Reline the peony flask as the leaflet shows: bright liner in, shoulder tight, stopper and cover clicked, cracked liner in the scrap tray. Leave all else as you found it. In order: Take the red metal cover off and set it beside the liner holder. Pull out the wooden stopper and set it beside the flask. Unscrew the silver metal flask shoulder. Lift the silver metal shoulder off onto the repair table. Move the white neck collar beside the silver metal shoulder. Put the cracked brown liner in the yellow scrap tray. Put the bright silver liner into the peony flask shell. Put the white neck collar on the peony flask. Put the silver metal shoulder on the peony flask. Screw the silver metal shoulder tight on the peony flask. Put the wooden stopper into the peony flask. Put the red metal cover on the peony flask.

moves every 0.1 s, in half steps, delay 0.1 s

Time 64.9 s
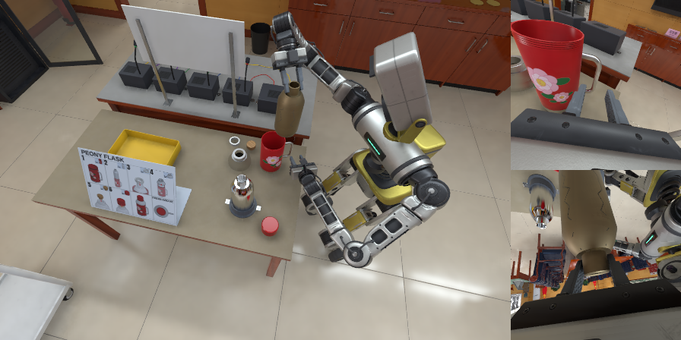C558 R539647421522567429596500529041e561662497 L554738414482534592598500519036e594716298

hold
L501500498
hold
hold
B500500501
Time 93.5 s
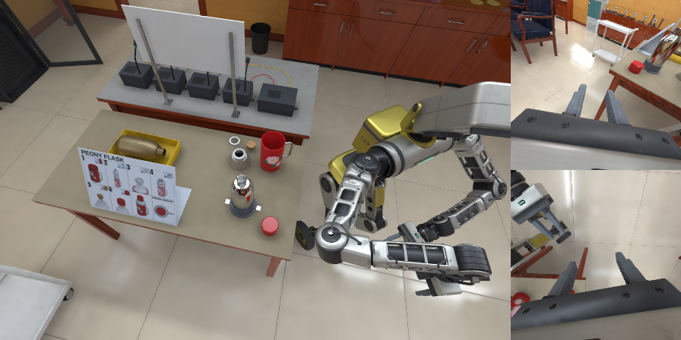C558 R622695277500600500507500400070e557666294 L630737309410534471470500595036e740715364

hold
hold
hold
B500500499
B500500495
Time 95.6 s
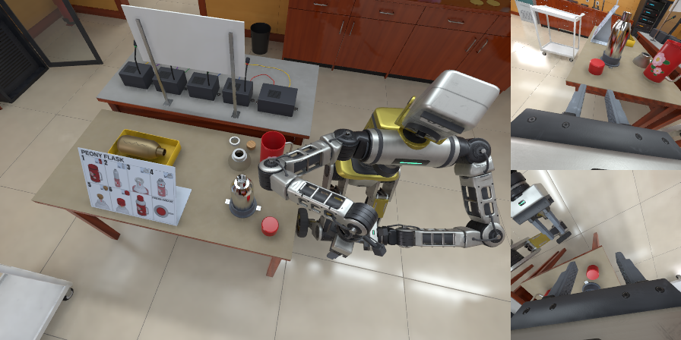C558 R564695303500600500455500411070e517666351 L588737327408534522523500597036e710715316

B500500417
R500500500 B500500415
B500500415
B500500415
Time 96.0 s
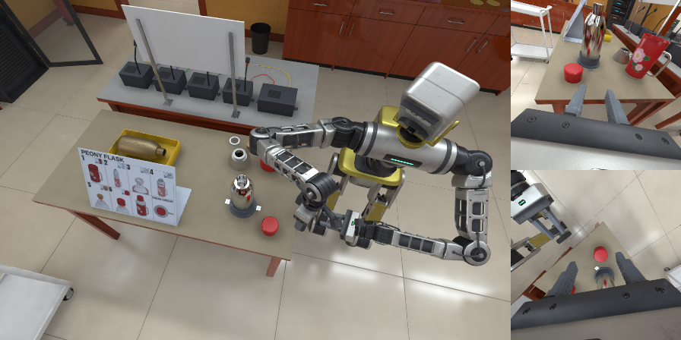C558 R544695325500600500434500425070e510666383 L573737342417534544547500588036e688715301

B500500416
B500500417
B500500418
B500500420
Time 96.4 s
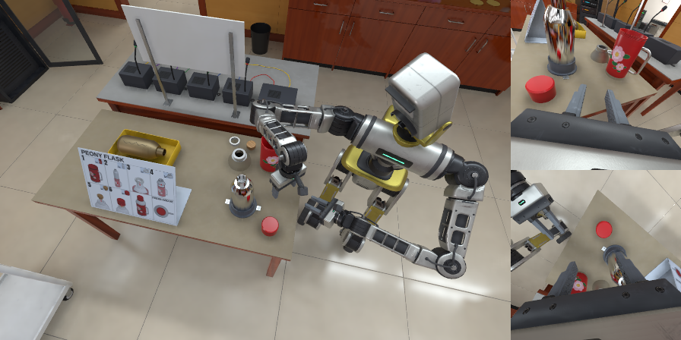C558 R530695352500600500417500444070e512666416 L562737360431534564568500574036e663715292

B500500423
B500500426
B500500430
B500500434
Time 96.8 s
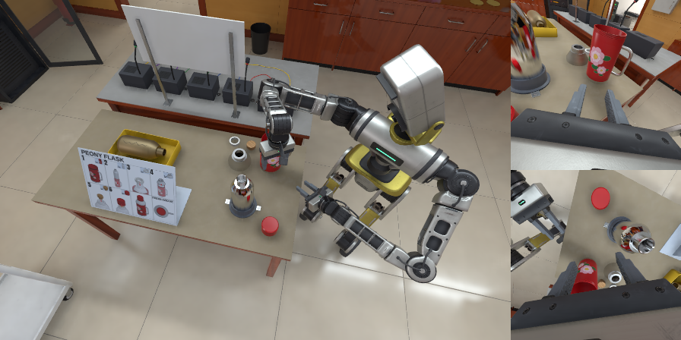C558 R523695378500600500406500465070e521666445 L556737379447534578583500556036e639715289

B500500438
B500500442
B500500447
R499500497 B500500453
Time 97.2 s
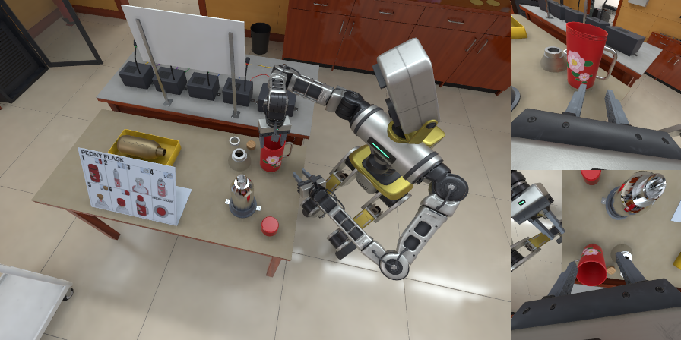C558 R522695401500600500401500484070e533666467 L555737396463534587592500539036e619715291

B500500459
B500500465
L501500498 B500500471
B500500477
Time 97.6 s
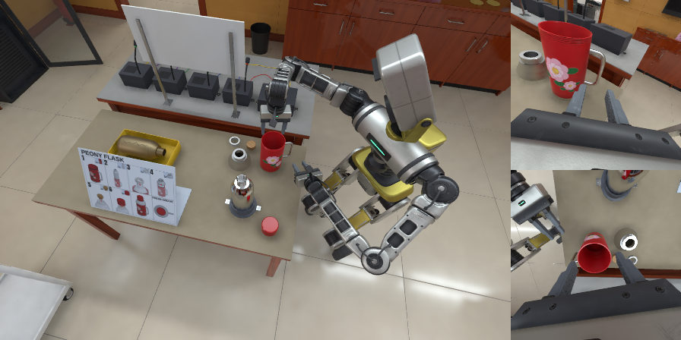C558 R524695415500600500400500496070e543666480 L556737406475534591596500527036e606715294

B500500483
R499500497 L498500499 B500500490
hold
hold
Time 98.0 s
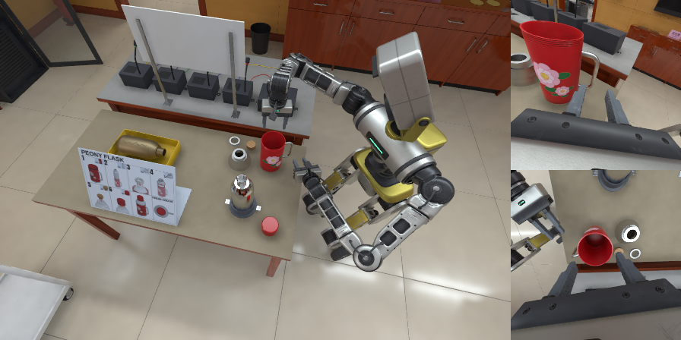C558 R525695421500600500400500502070e548666485 L557737411480534592598500522036e601715296

hold
hold
R494498490497502501500 L496504511
R486498476497506501500e492488486 L493508526500502500500
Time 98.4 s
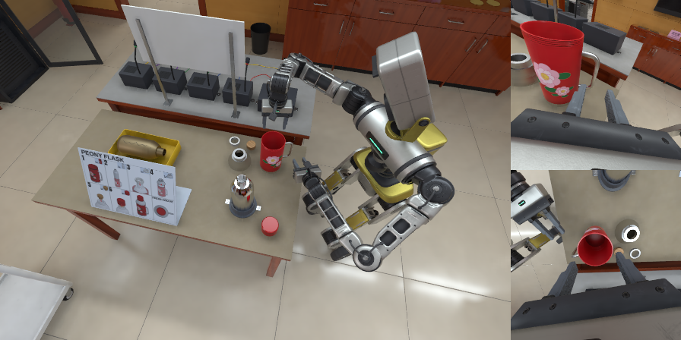C558 R525695421500600500400500502070e548666484 L557737410480534592598500522036e601715296

R471504454495510502500e483480470 L488514542500504500500
R457508433491514504500 L484518549498504499500
R448514416488518505500 L488516542
R443518406486520504500 L493510526500502500500
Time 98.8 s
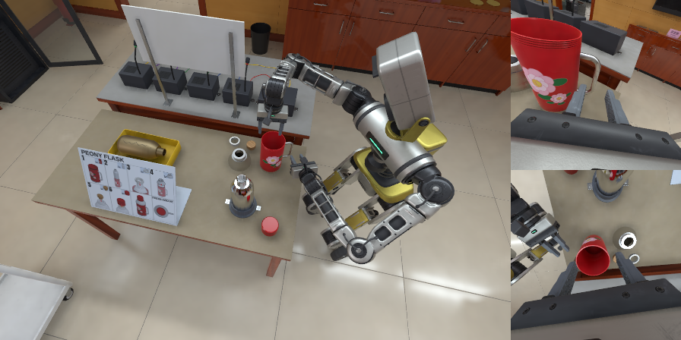C558 R520695412498600496400498509070e544663478 L554740418482534592598500519036e597717304

R440520402484522505500 L496504511
R439522404484522505500
R443522406485520503500
R445522410486520504500
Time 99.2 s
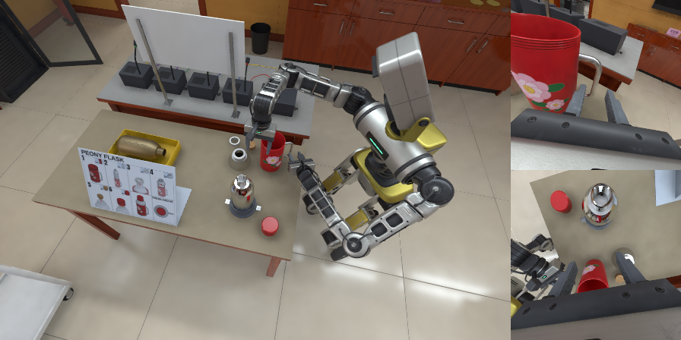C558 R507699392494599486403498525070e537665463 L553741422483534592598500518036e595718307

R452520423487518502500
R462518437489514503500
R473516458492510502500
R486512476495506502500
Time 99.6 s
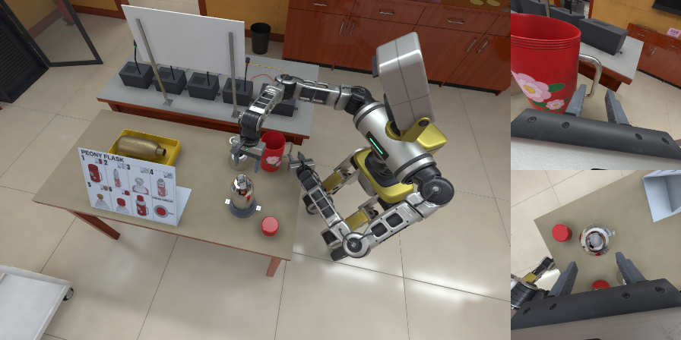C558 R497704375491597479407499537070e534667449 L553741422483534592598500518036e595718307

R494504490
R497500496
hold
hold
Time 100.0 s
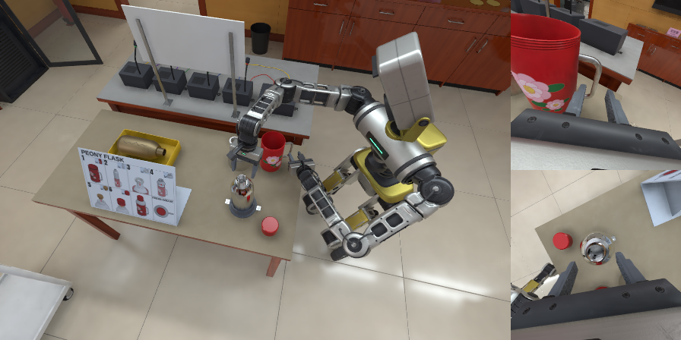C558 R495705371490597477408500539070e534668446 L553741422483534592598500518036e595718307

R498508499 L498504508
R496516495 L496508519
R494528490 L495514534
R493538487 L491518545
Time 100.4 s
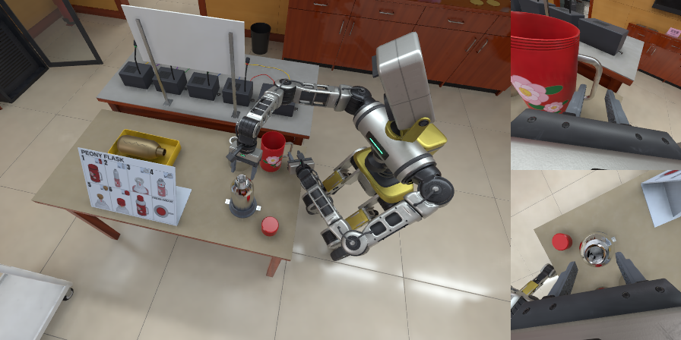C558 R494707371490597476408500539070e533669446 L553743425483534592598500518036e595718309

R492542489 L492518548
R496538491 L492516543
R498528492 L494512531
R498518495 L496508519
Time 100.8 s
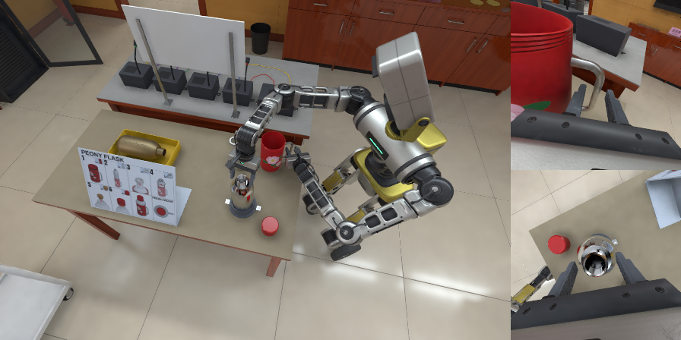C558 R493716368490597476408500539070e533673444 L551746435483534592598500518036e592720319

R498508499 L498504508
hold
hold
R500500500500500500460 L500500500500500500464
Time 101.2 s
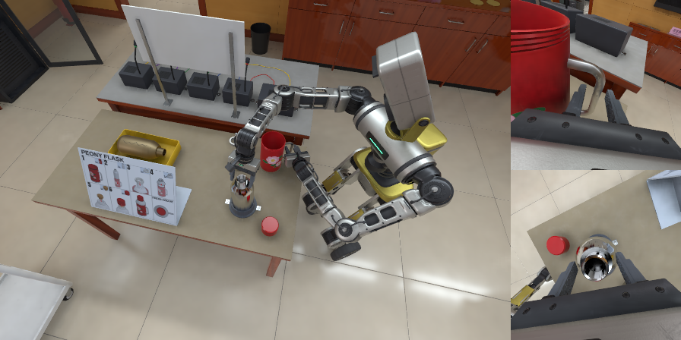C558 R493717368490597477408500539070e533674443 L551747436483534592598500518036e592721321

R500500500500500500460
R500500500500500500460
R500500500500500500490
R500500500500500500490
R500500500500500500490
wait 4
R500490500
R500480500
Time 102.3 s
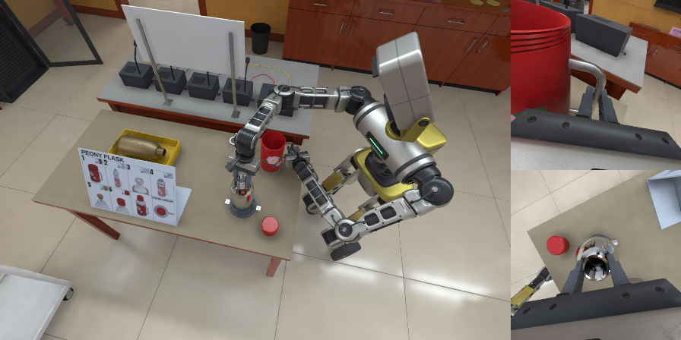C558 R493717368490597476408500539041e533674443 L551747436483534592598500518012e592721321

R501458498
R501442498
R500432500
R499436502e503464495
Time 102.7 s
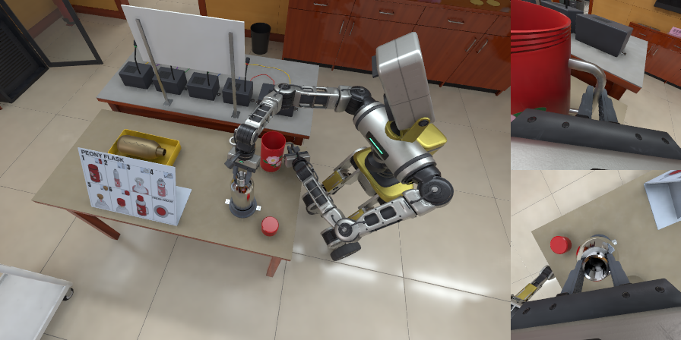C558 R493710368490597477408500539041e533671442 L551747436483534592598500518012e592721321

R500452500
R500472500
R500486500
hold
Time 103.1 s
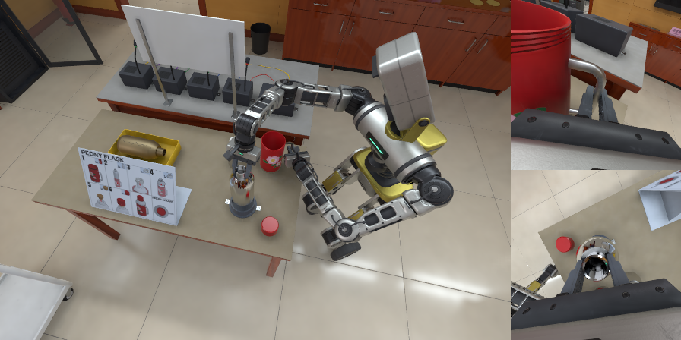C558 R493700368490597477408500539041e534665441 L551747436483534592598500518012e592721321

hold
hold
R505492507500504500500
R510482515501512498500
R516464529501524498500
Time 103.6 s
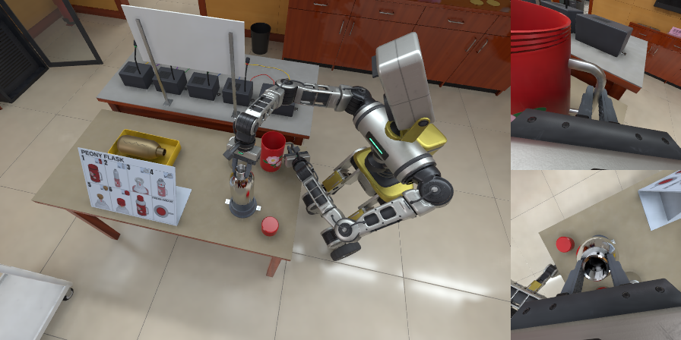C558 R493699368490597477408500540041e534665441 L551747436483534592598500518012e592721321

R524450543502532497500
R532436554502542497500
R535430561504548497500
R537428564504550497500e515460543
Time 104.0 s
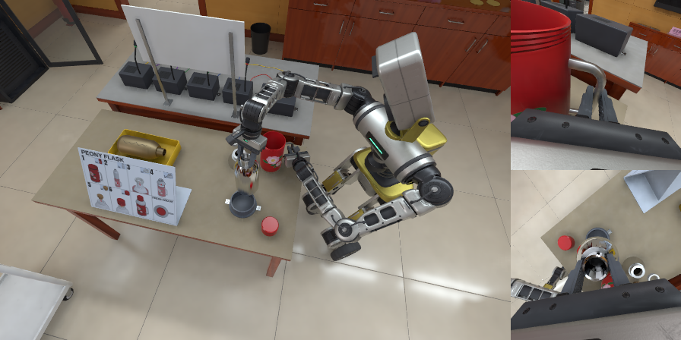C558 R498689377487597481420501561041e535660448 L551747436483534592598500518012e592721321

R537426564502550497500e518458542
R538428567501550498500e526444547
R539430570502552501500e537432553
R543438575502552501500e546432558
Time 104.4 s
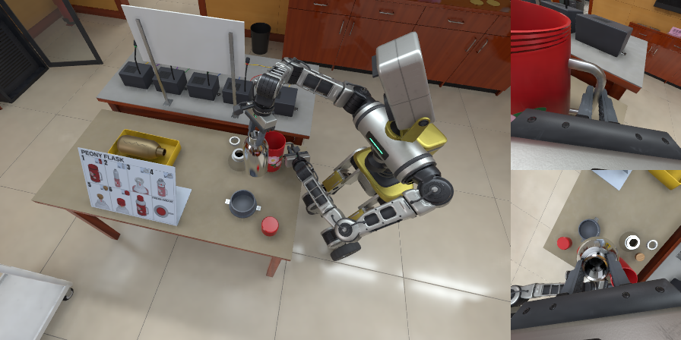C558 R506674391483598489448501586041e539651458 L551747436483534592598500518012e592721321

R546450578501550503500e553440564
R549470585501550503500e557456571
R551488586501550503500e551482569
R546502578500544504500e542500565
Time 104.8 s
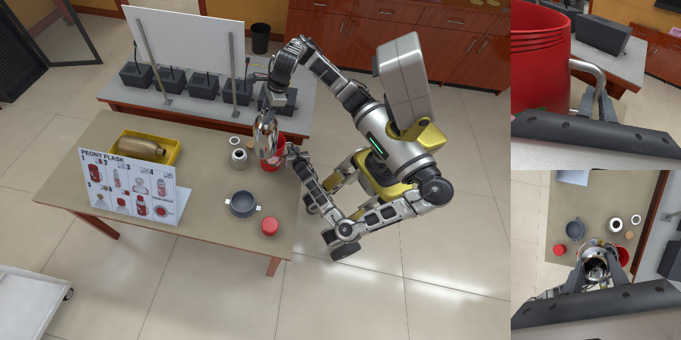C558 R516664408478598497484499599041e550638472 L551747436483534592598500518012e592721321

R538508567500538504500e539504556
R532510554498532503500e532506545
R525510541499526502500e523510533
R517508528501516503500
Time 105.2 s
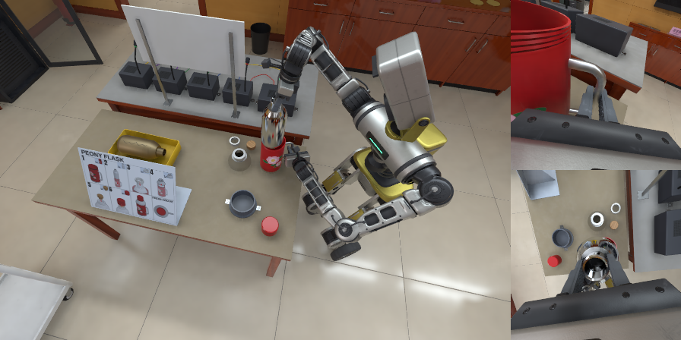C558 R524666423475597503514500599041e558639485 L551747436483534592598500518012e592721321

R510504515502508501500
R505500507500504500500
hold
R500498500
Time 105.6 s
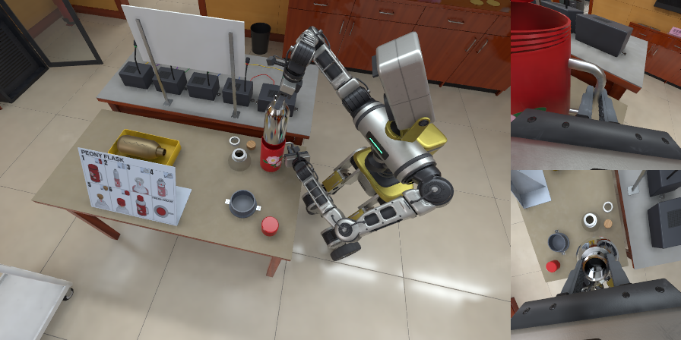C558 R527667427475597506522500597041e560641488 L551747436483534592598500518012e592721321

hold
hold
hold
R500508500
R500518500
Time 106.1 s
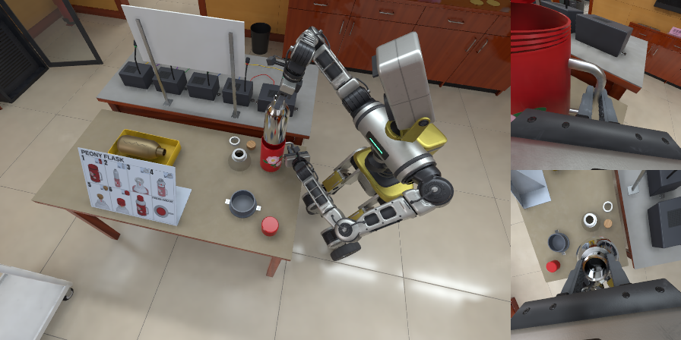C558 R527667427475597506522500597041e560641488 L551747436483534592598500518012e592721321

R500528500
R500536500
R500546500
R500558500
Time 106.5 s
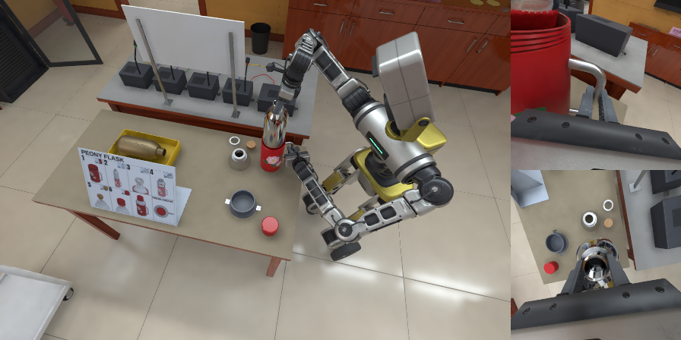C558 R526675427475597506522500597041e560644489 L551747436483534592598500518012e592721321

R501574498
R501588498e499528513
R500592500
R502590501 L500500500
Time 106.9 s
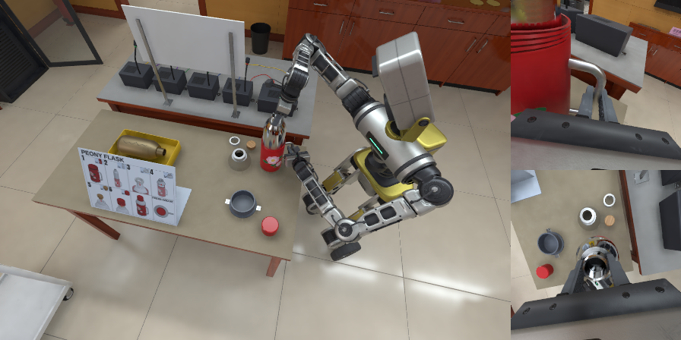C558 R526692427475597506522500597041e559650492 L551747436483534592598500518012e592721321

R502584501
R501572498
R501556498
R500542500
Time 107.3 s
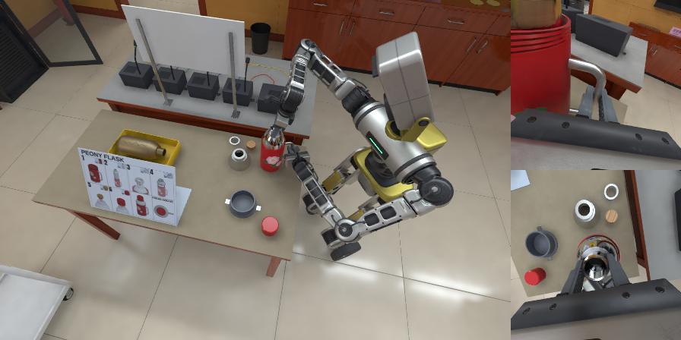C558 R526710427475597506522500597041e558657494 L550747436483534592598500518012e592721321

R502528501
R502518501500500500529
R500508500
hold
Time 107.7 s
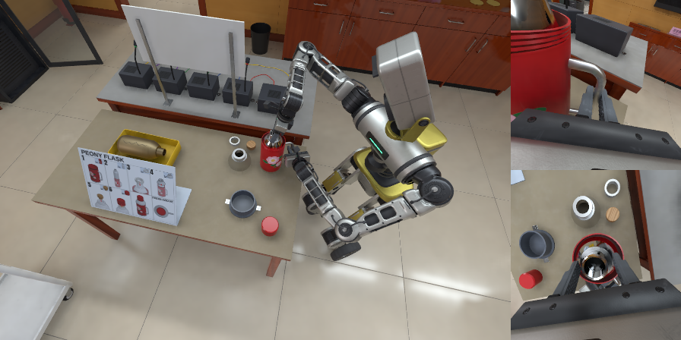C558 R526716427474597506522500597070e558659494 L550747436483534592598500518012e592721321

hold
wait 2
R503490499
R507478499e504486500
R510464499
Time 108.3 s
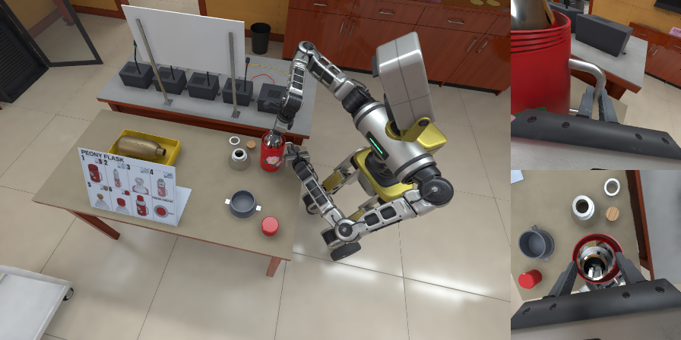C558 R527715427475597506523500597070e558659494 L550747436483534592598500518012e592721321

R510456499
R497464505498504499500
R480478516497510498510
R459498532496520495500
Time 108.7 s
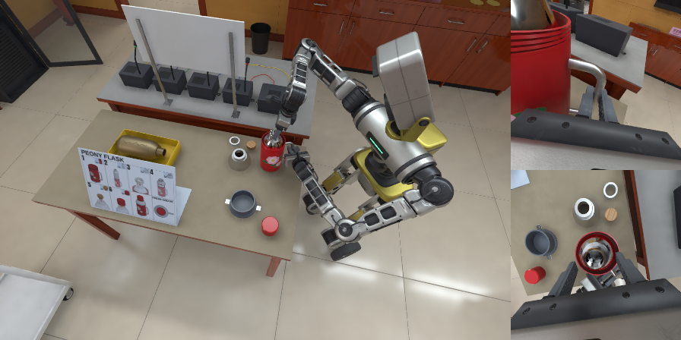C558 R528707427475597505523501597070e559656494 L550747436483534592598500518012e592721321

R441512545494526494500
R430530552491530495500
R427544553490534494500
R430556552492534493500
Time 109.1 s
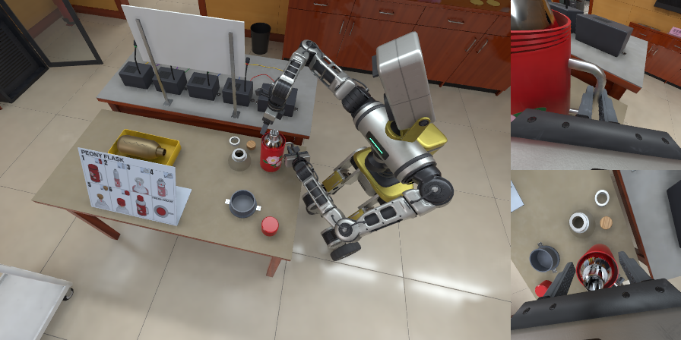C558 R516709436480598505541504591080e561660497 L551747436483534592598500518012e592721321

R433564550492534493500
R437570547492536493500e487508490
R439574544494536494500e483504486
R443576541494534494500
